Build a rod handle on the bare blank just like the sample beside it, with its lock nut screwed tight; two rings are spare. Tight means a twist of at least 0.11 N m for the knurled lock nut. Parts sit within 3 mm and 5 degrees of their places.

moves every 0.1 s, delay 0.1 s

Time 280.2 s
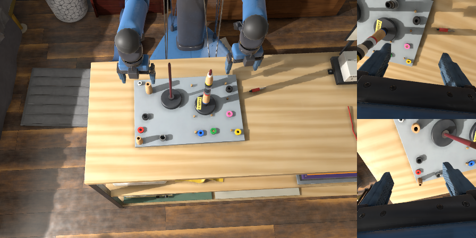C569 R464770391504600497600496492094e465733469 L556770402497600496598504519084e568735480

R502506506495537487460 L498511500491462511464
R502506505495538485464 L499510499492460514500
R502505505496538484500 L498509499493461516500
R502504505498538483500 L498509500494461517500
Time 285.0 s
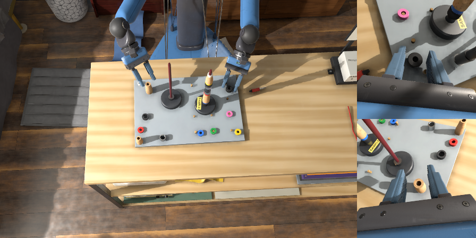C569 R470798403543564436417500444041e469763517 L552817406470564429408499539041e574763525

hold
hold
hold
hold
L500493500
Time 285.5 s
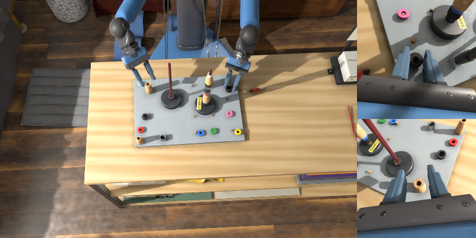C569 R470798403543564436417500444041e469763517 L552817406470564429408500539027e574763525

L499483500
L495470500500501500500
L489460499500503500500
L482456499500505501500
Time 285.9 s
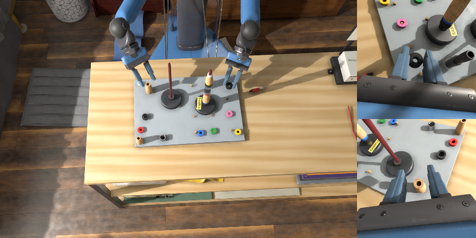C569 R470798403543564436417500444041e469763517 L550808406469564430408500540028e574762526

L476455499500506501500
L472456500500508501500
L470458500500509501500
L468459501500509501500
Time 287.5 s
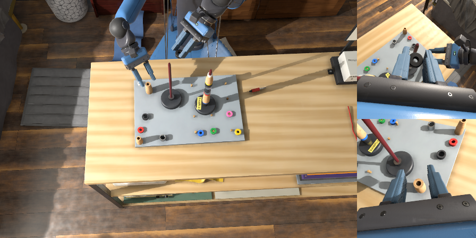C569 R470798403543564436417500445041e469763517 L498742401441565451436500577027e559757484

hold
hold
hold
L494501495
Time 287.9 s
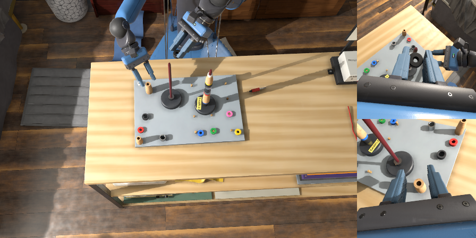C569 R470798403543564436417500444041e469763517 L497741400441564451436500577027e558756482

L488502490
L486502489
L487503490
L491505493
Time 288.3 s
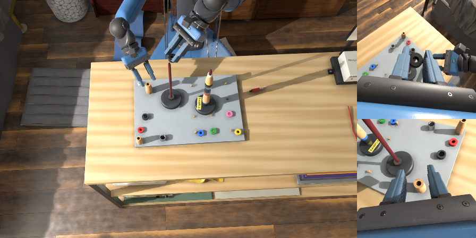C569 R470798403543564436417500445041e469763517 L492742396441565451436500577027e556755480

L496506497
L499510499
L500515500
L500523501
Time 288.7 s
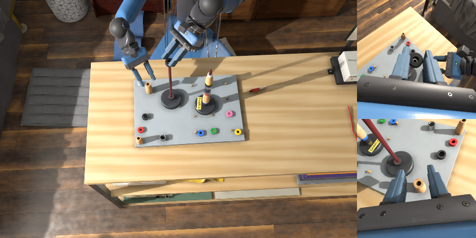C569 R470798403543564436417500444041e469763517 L490746395441565451436500577027e555755480

L500530500
L500539500
L501544500
L501546501
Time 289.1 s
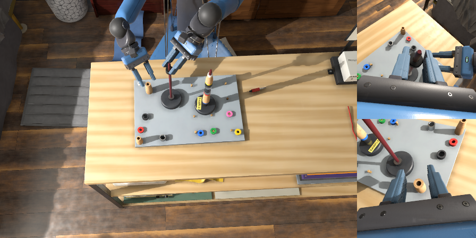C569 R470798403543564436417500444041e469763517 L490760395441565451436500577027e558757485

L500546501
L500547500
L500547501
L500546501
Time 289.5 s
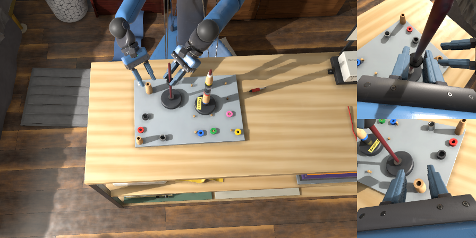C569 R470798403543564436417500445041e469763517 L490781395441565451436500577027e562760492

L500545500
L500543500
L500540501
L500531501
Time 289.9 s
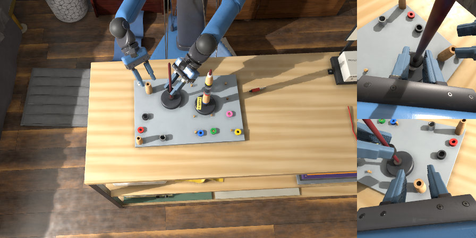C569 R470798403543564436417500445041e469763517 L490801395441564451436500577027e563760494

L500522501
L501513500
L501506500500500500515
L500502500500500500511
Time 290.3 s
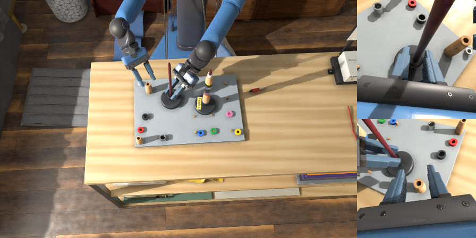C569 R470798403543564436417500445041e469763517 L490810395441564451436500577027e562760493

hold
hold
hold
hold
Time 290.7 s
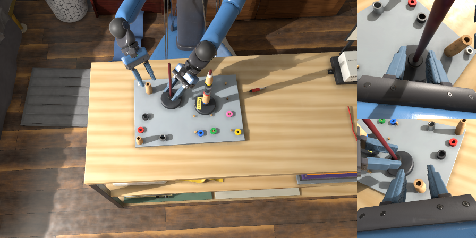C569 R470798403543564436417500444041e469763517 L490810395441564451436500577038e562760493

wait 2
L506499505
L514497511
L524492520
L533486525
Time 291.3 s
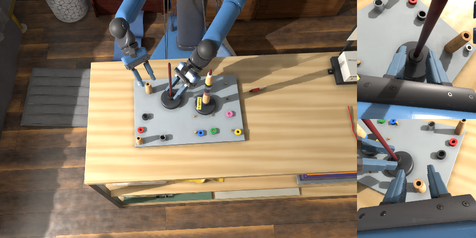C569 R470798403543564436417500444041e469763517 L493809397441564451436500577038e564761496

L538477522500499499500
L540469514501498499500
L544470506501498498500
L547475500501499497500
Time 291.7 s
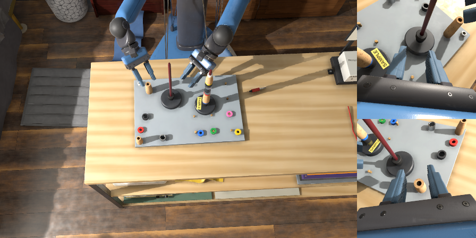C569 R470798403543564436417500444041e469763517 L509800406442565451435500576038e572763509

L550483494500501497500
L551491487500502498500
L547500477499503500500
L540507467498504501500
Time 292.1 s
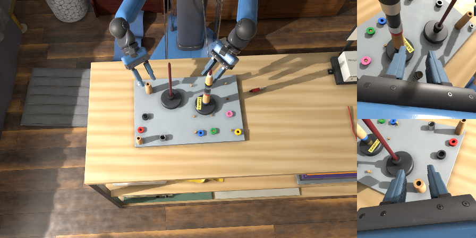C569 R470798403543564436417500444041e469763517 L530792404444567451435502576038e573763511

R500500500 L527513458498503502500
L514516452498502503500
L500517450
L488516451499499501500
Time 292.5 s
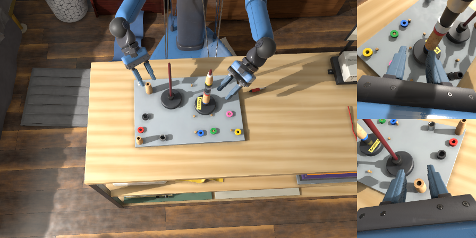C569 R470798403542564436417500445041e469763517 L542797387439564452439502580038e574761495

L476514455500498501500
L467512460501498500500
L462509465502498500500
L461507471502498499500
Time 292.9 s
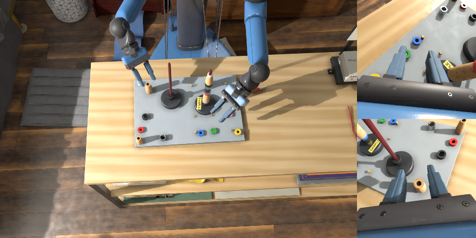C569 R470798403542564436417500445041e469763517 L534804367439563452438501579038e572754474

L468504481501498499500
L478502490
L489500496
hold
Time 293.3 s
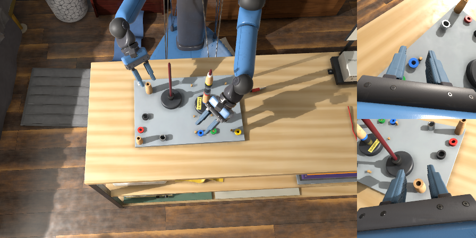C569 R470798403543564436417500445041e469763517 L520806358440564452437499577038e566747463

L500500501
hold
hold
hold
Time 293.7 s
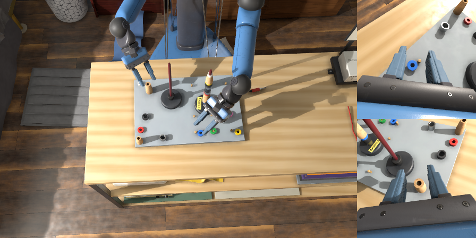C569 R470798403543564436417500444041e469763517 L520806358440564451437500577038e566747462

L500510500
L500521500
L500525500
L500522499
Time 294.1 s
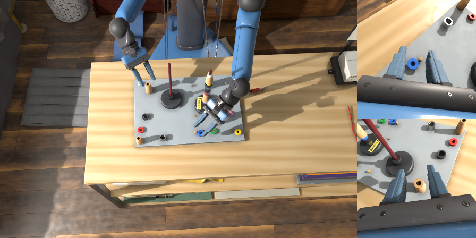C569 R470798403543564436417500445041e469763517 L519812357440564451437500577038e565746460

L501516500
L501509500500499499500
L500504501
L500501501
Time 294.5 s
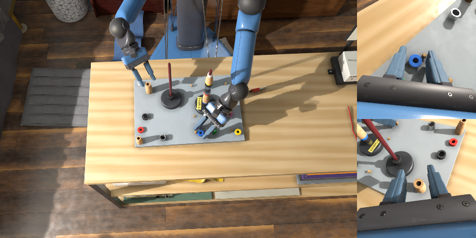C569 R470798403543564436417500445041e469763517 L520818357441564451436500577038e565742455

hold
L500500500500500500462
hold
hold
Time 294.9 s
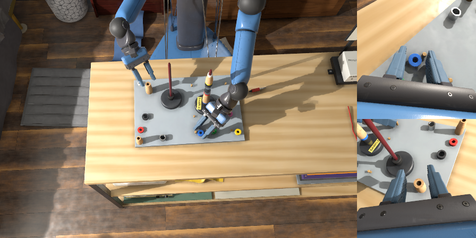C569 R470798403543564436417500444041e469763517 L520818357441564451436500577038e565742455

hold
hold
hold
hold
hold
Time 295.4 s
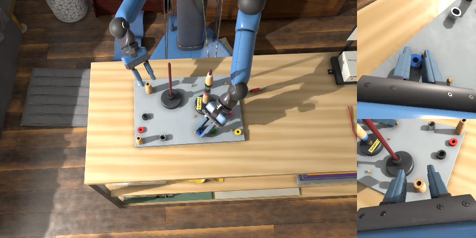C569 R470798403543564436417500444041e469763517 L520818357441564451436500577025e565742455

L500493500
L500485499
L497471498500501500500
L493457495500502501500
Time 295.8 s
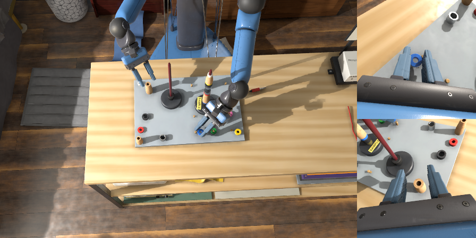C569 R470798403543564436417500444041e469763517 L519814357441564451436500577025e565744458

L490450492500503501500
L487449490500503501500
L486448489500504502500
L487448491500505502500
